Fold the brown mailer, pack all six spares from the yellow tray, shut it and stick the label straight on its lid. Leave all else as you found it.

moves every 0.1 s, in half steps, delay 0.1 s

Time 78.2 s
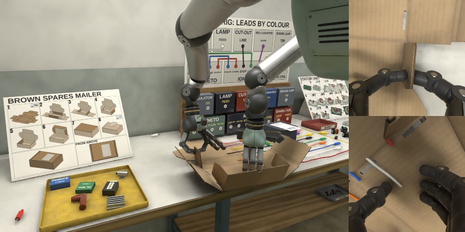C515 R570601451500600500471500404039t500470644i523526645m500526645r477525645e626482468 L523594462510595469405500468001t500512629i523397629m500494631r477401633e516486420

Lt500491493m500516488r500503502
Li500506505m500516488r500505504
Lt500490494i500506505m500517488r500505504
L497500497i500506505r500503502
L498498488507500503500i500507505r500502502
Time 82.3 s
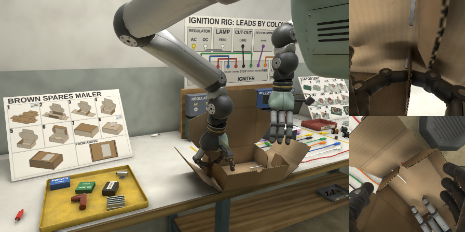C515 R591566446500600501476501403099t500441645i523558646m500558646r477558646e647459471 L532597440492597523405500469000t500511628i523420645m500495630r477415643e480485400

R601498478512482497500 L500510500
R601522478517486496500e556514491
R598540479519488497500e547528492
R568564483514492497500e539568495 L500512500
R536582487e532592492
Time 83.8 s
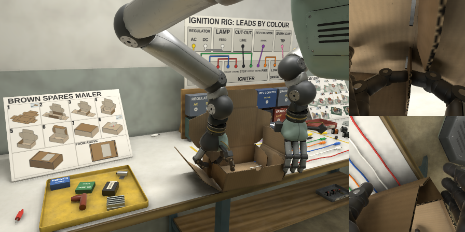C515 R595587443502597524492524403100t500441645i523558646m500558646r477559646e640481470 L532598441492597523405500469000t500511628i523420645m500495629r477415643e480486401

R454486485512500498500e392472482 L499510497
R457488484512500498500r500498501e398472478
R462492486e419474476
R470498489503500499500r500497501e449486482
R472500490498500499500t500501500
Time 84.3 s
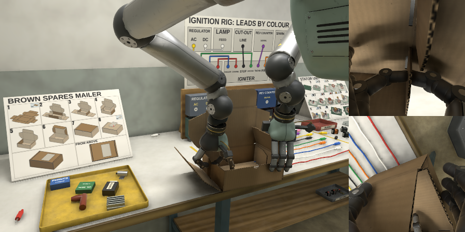C515 R584584439503595532493533406101t500439645i523558646m500558646r477560647e615474466 L532598441492597524405500469000t500511628i523420645m500495629r477415643e480486401

R472504490495500502500 L501512498t500486491
R477510492488498502500t500503500r500497500
R480514496484498502500t500505501
R485518500477498503500t500506501e558520516
R492520503472498503500t500507501r500498500e574520521
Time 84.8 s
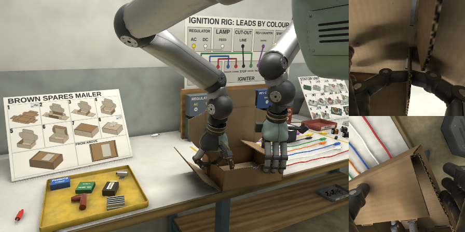C515 R579586438503597525491525404104t500436644i523558646m500558646r477558647e613474465 L532598441492597524405500468000t500511628i523420645m500495629r477415643e480486401

R498522506471498503500t500508502
R501528507471498503500t500509502
R501530507475498502500t500511503
Rt500513503r500499500 L502514496
R511516500487500501500t500512503
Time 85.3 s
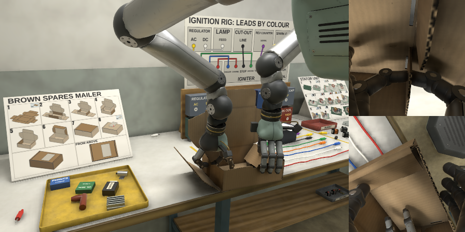C515 R577588438501599511493511401102t500438644i523558646m500558646r477557647e624476469 L532598441492597523405500468000t500511627i523420645m500495629r477415643e480486400

hold
L502510496
Rt500502501
hold
Rt500499500
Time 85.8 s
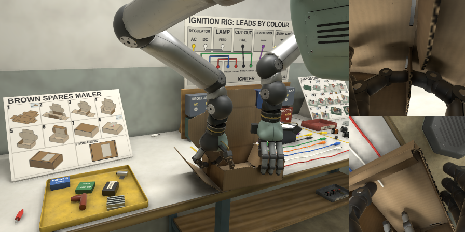C515 R577589438501600507493507401094t500446646i523558646m500558646r477558646e627477469 L532598441492597523405500468000t500511627i523420645m500496629r477415643e480486401

Rt500498499r500499500
R515504500498488499500t500497499
R523504501498472499500t500496499
R532502501498458499500t500495499r500501500
R536502502498448499500 L502512496
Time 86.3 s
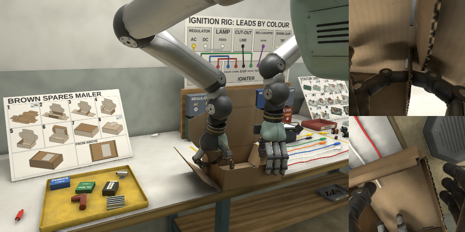C515 R580590438500600507507507400095t500445646i523558646m500558646r477557646e629476470 L532598441492597523405500468000t500511627i523420645m500496629r477415643e480486401

R539502506498442499500t500494499
R538500508498442499500t500494499e550498506
R532500507498450499500e549506503
R527502507500458500500t500496499
R517502507500474500500t500497500
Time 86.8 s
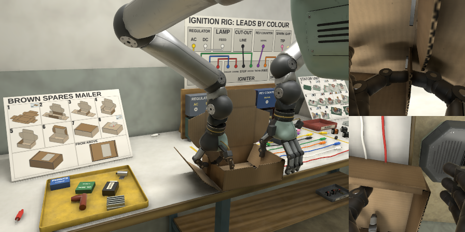C515 R588589439497600505555506416101t500440645i523558646m500558646r477558646e638475471 L532598441492597523405500468000t500511627i523420645m500496629r477415643e480486400

R509502504
hold
hold
R511502505503486499500t500504500i500497500m500497500r500497500e511504500
R518504510506470501500t500509500i500493500m500493500r500493500e529518497
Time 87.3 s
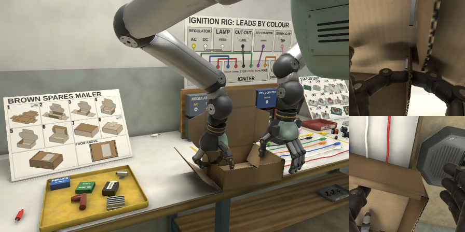C515 R589590440497600505562506422103t500437645i523558646m500558646r477558646e641474471 L532598441492597523405500468000t500511627i523420645m500495629r477415643e480486400

R518504514508460501500t500512500i500490500m500490500r500490500e533512499
R517504516509456499500t500513500i500489500m500489500r500489500e526504500
R514504517510452498500i500488500m500488500r500488500e529510499
R511502515510450498500t500497501i500488500m500488500r500488500e529512497
R508502517510450498500i500488500m500488500r500488500
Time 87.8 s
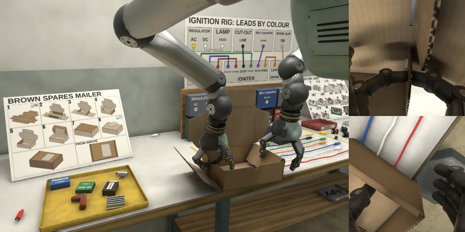C515 R592590445493599512588512453080t500446644i523544646m500544646r477544646e647476471 L532598441492597523405500468000t500511627i523420645m500495629r477415643e480486400

R504500517510450498500i500488500m500488500r500488500
R497500516509450495500t500499500i500488500m500488500r500488500e513504501
R494498515507450494500i500488500m500488500r500488500e512508498
R493498512505452493500i500488500m500488500r500488500e502498501
R492498509503456493500i500488500m500488500r500489500e490490502
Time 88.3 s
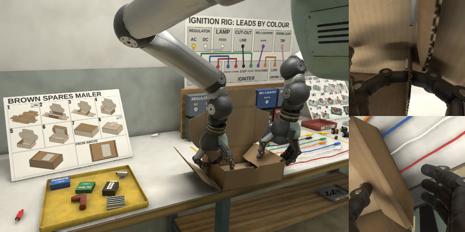C515 R591590449490598515600510500069t500440645i523527647m500527646r477526647e651477471 L532598441492597523405500468000t500511627i523420645m500496629r477415643e480486400

R490498504501460494500t500514500i500500499m500500499r500500499
R488500502501468494500
R490502498502478496500t500517500i500501500m500501500r500501500
R492504494501486498500i500499500m500499500
R493504491
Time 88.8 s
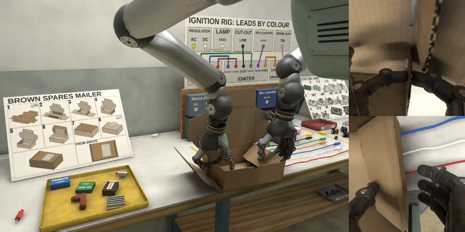C515 R588590450491599514595505529053t500452645i523523646m500523646r477523646e648475471 L532598441492597523405500468000t500511627i523420645m500495629r477415643e480486400

R494508489501498498500t500506500i500498500m500498500r500497500
R493518491503500493500t500505500i500497500m500497500r500497500
R492526492504502486500t500505500i500497500m500497500r500497500
R496518494t500505500i500497500m500497500r500497500
R499506497502502496500t500505500i500497500m500497500r500497500
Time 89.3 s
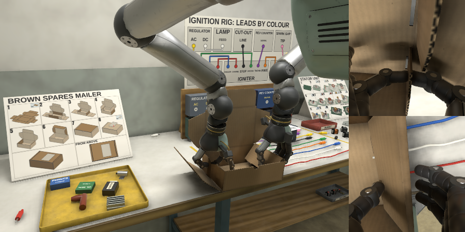C515 R586594448496599515595499530043t500459645i523519646m500519646r477519646e639478471 L532598441492597523405500468000t500511627i523420645m500495629r477415643e480486400

R503502499t500505500i500497500m500497500r500497500
Rt500505500i500497500m500497500r500497500
Rt500505500i500497500m500497500
Rt500505500r500498500
Rt500506500i500498500m500498500r500498500
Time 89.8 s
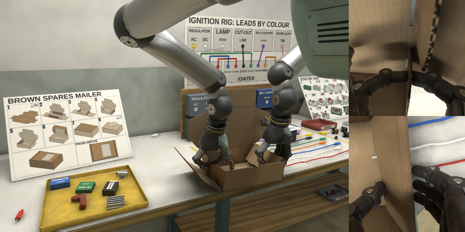C515 R586594448497599516596498530037t500461645i523515646m500515646r477515646e638479470 L532598441492597523405500468000t500511627i523420645m500495629r477415643e480486400

Ri500498500m500498500r500498500
Rt500506499r500498499
Rr500498499
hold
hold
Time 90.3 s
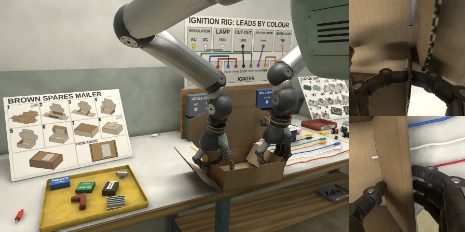C515 R586595448497599516596498530034t500462645i523514646m500514646r477514646e638479470 L532598441492597523405500468000t500511627i523420645m500495629r477415643e480486400

hold
R504500500
R506500501499498502500
R506500501498498506500
R508500501499498508500
R508502501498498510500
R507502503496500509500e545510497
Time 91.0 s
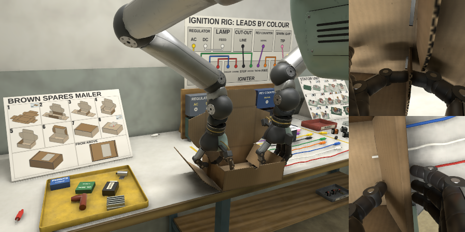C515 R587595448493599515595502531033t500462645i523513646m500513646r477513646e642479471 L532598441492597523405500469000t500511627i523420645m500495629r477415643e480486400

R507500503498500506500e538514497
R500500500500500500500e500502500
Re487496501
Rt500506500i500498500m500498500r500499500
R503500499r500498500
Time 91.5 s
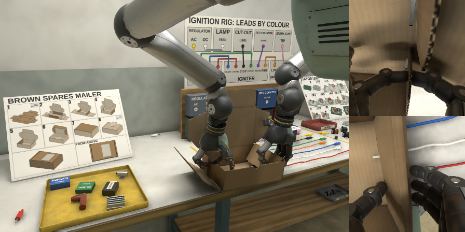C515 R587595448490599513595506531032t500463645i523513646m500513646r477513646e646480470 L532598441492597523405500468000t500511627i523420645m500496629r477415643e480486400

hold
Ri500498500m500498500r500498500
R502500501t500506499r500498500
R501502503499498502500t500507499r500498500
R501502503500498500500t500508498i500498499m500498499r500497499
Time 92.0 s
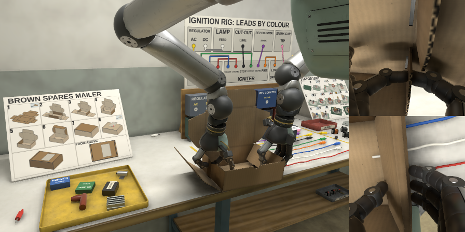C515 R587595448490599513595506531030t500464645i523511646m500511646r477511646e646480470 L532598441492597523405500468000t500511627i523420645m500496629r477415643e480486401

R503502503502502496500t500509499i500497499m500497499
R501504503503502493500t500510499i500496499m500496499r500496499
R500506500502502490500t500510498
R500508500502502490500t500510498i500496499m500496499r500495499
R500510500t500511498i500495499m500495499r500494499
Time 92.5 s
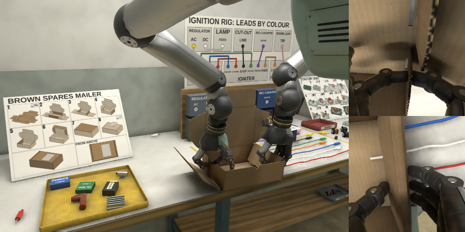C515 R587596448493599514595502531025t500467645i523509646m500510646r477510646e643480470 L532598441492597523405500468000t500511627i523420645m500496629r477415643e480486401

R500510500502500496500t500511498i500494498m500494498r500494498
Rr500493498
Rt500511498i500494498m500494498r500493497
hold
Rt500513497i500493497m500493497r500492497
R500506500500500500500
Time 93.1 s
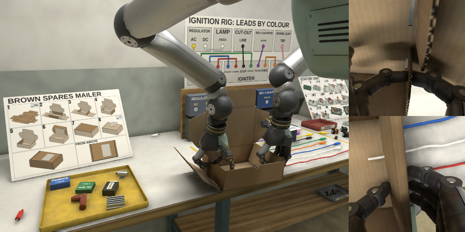C515 R587596448496599515595499531021t500469644i523508646m500508646r477508646e640481470 L532598441492597523405500468000t500511627i523420645m500496629r477415643e480486401

R500504500498500504500t500514497m500493497
R500500500497500507500
R500498500497498512500t500516496i500492497m500492497r500491496
R501498498496498514500t500518496i500491497m500491497r500489496
R501496498496498514500t500519495m500490497
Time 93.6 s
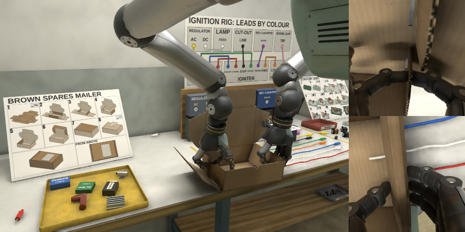C515 R587596449491599513595505531021t500470644i523508645m500508645r477508646e646481470 L532598441492597523405500469000t500511627i523420645m500496629r477415643e480486401

R498496499496498514500e551510493
R498496499497498512500t500520494i500490496m500490496r500488495e550516491
hold
R496496498498500504500t500521493i500489495m500489495r500487494
hold
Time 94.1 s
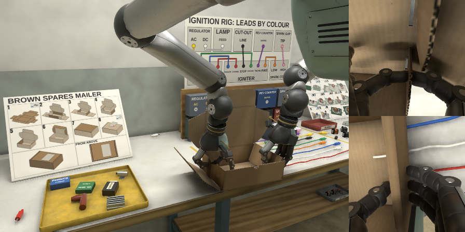C515 R588596449481598510593514533019t500471644i523507646m500507646r477507646e657483469 L532598441492597523405500468000t500511627i523420645m500496629r477415643e480486400

Rt500523492i500488495m500488495r500487494
hold
Rt500524491m500487494r500486493
hold
R496498498498500504500
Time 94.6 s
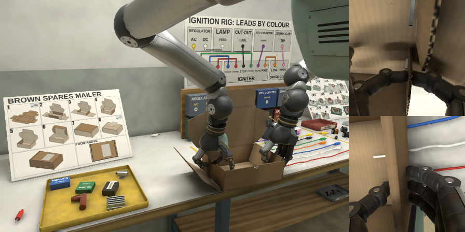C515 R588596449481598510593515532018t500471644i523507646m500507646r477507646e658483469 L532598441492597523405500468000t500511627i523420645m500496629r477415643e480486400

R498498499498500510500
R498498499496500516500
R500498500496500516500
R500498500496500516500
R500498500496500516500
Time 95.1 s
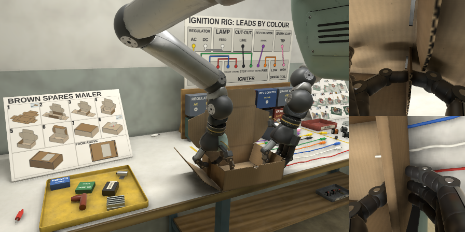C515 R588596449473596508592523532017t500471644i523506645m500506645r477507645e665483467 L532598441492597523405500468000t500511627i523420645m500496629r477415643e480486400

R498498499494502515500
R498498499495502513500
R498498499498500510500
hold
Rt500525491m500489496
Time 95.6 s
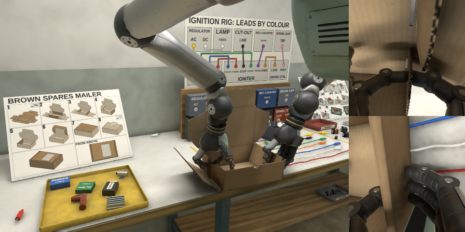C515 R588596449464593505589533531017t500471644i523505645m500506645r477507645e674484464 L532598441492597523405500468000t500511627i523420645m500496629r477415643e480486400

hold
hold
Rt500498500i500499500m500499500r500499500
Rt500487500i500499500
Rt500482499m500499500r500499500
Rt500482498m500498499
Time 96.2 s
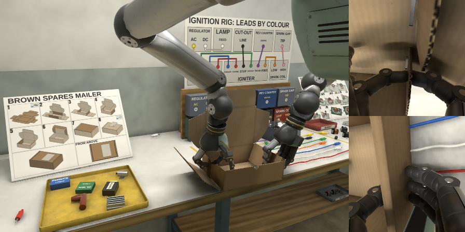C515 R588596449463593505589533531022t500467645i523507646m500507646r477508646e674484464 L532598441492597523405500468000t500511627i523420645m500496629r477415642e480486400

Ri500498499
Rt500499499
hold
R496498498
hold
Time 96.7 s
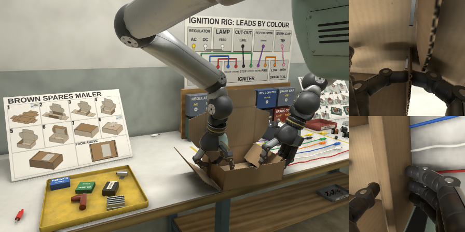C515 R588596449463593504589534531038t500452643i523507646m500508646r477508646e675484464 L532598441492597523405500468000t500511627i523420645m500496629r477415642e480486400

hold
R495500496503498488500
R493502495506498476500
R492504494509500469500
R492506494511504470500
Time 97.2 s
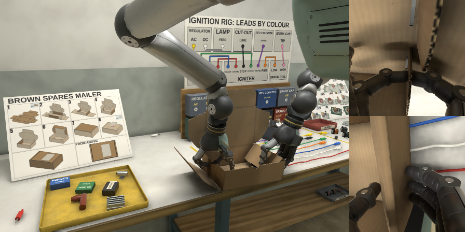C515 R588596449470595506591526533036t500454643i523507646m500508646r477508646e668484466 L532598441492597523405500468000t500511627i523420645m500496629r477415642e480486400

R493506497511504470500
R493508497508504471500
R494506498508504477500
R496504498505502483500
hold
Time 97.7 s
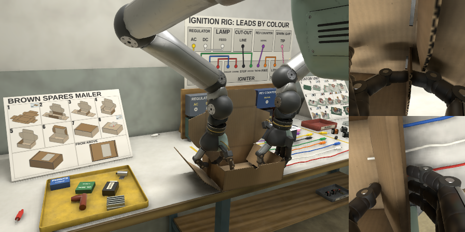C515 R587597448494599514595501530036t500454643i523508646m500508646r477508646e645484470 L532598441492597523405500468000t500511627i523420645m500496629r477415642e480486401

R498502499502500496500
hold
R499502497
Rt500507502i500499500m500499500r500499500
Rt500518500i500494498m500494498r500494498
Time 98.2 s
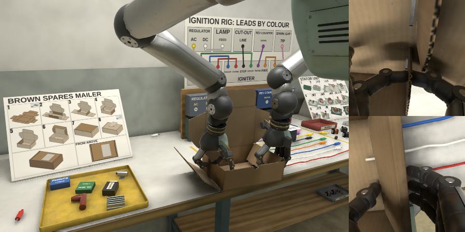C515 R587598448498599516595497530036t500454643i523508646m500508646r477508646e641485469 L532598441492597523405500468000t500511627i523420645m500496629r477415642e480486400

R499500497t500528496i500488495m500489495r500489495
Rt500528494i500485493m500485493r500486493
R498498499t500524494i500483492m500483493r500484493
Rt500519495i500481493m500482494r500483494
R494498499500500504500m500483494
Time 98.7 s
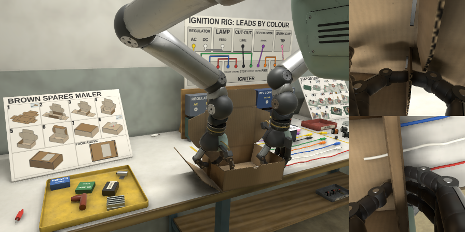C515 R588598448499599516595497530013t500472643i523504645m500503644r477504644e641485469 L532598441492597523405500468000t500511627i523420645m500496629r477415642e480486400

R494498499499500508500t500518494r500485494
R496496498498498510500
R494496498497498512500
R494498498496498514500
R494498499494498515500
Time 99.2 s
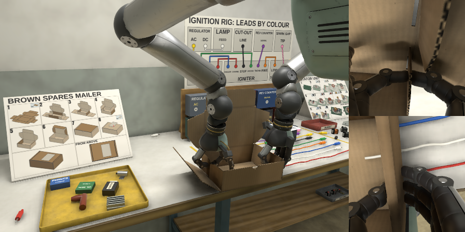C515 R588598448493599514595502531011t500471644i523500645m500500645r477500645e647484470 L532598441492597523405500468000t500511627i523420645m500496629r477415642e480486400

R496496500496498516500
R494496499496498516500
R494496499496498516500
R494496499496498514500
R494496499497498512500
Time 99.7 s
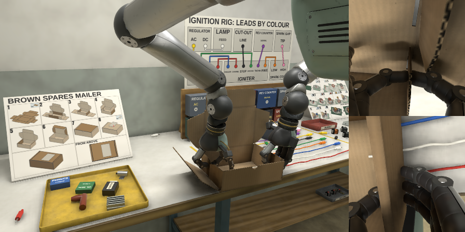C515 R588598448481598510594515532010t500471644i523499645m500499645r477499645e659485468 L532598441492597523405500468000t500512627i523420645m500496629r477415642e480486400

Rr500489495
hold
hold
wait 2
R494496499
R497496501
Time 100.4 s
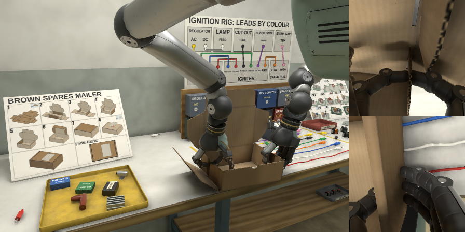C515 R589598448477597508593519533010t500471644i523499645m500499645r477499645e663485467 L532598441492597523405500468000t500512627i523420645m500496629r477415642e480486400

R500496500
R500498500
R502498501t500521492i500489494m500490495r500492496
hold
hold
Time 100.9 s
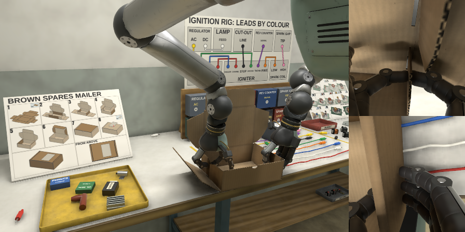C515 R589598449476597508592520533010t500470644i523498645m500498645r477498644e664485467 L531598441492597523405500468000t500512627i523420645m500496629r477414642e480486400

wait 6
R503494499
hold
hold
R501498498t500523491i500491495m500491495
hold
Lt500489494m500517489r500498499
L502510496t500496498m500507497r500499500
Lt500501500m500501500
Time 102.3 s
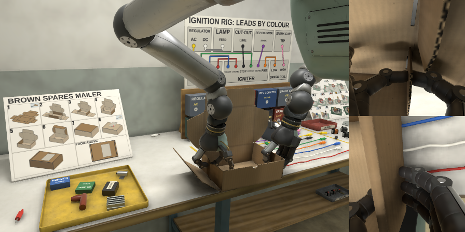C515 R589597449477597508592520533010t500470644i523498645m500498644r477498644e664484467 L532598441492597523405500468000t500512627i523420645m500496629r477414642e480486400

Rm500492496r500493497 L500508496m500499500
L500504496500500500500t500501500r500501500
L501494498t500501500m500499500r500500501
L501488498t500503500i500497499m500496500
Lt500508501i500490495m500489501r500493496
